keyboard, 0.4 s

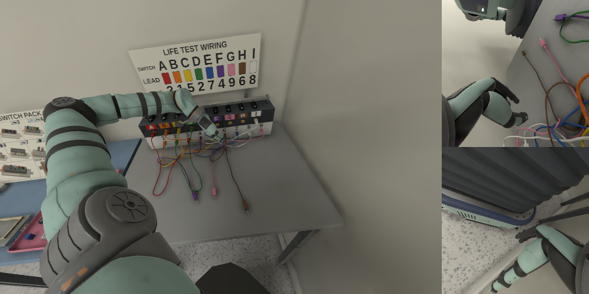R 220 964 -293, 19 88 -44, -23 47 85, 81, tips 13 -10 103, 18 89 104, 3 90 105. L -42 382 455, 42 86 30, -58 0 82, 12, tips 13 -22 104, 13 -57 105, 6 -37 62. Base. Head 41 37. Camera 1346, -7 68 73, 99 10 0

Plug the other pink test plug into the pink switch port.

L> a4 s21 e15 j1
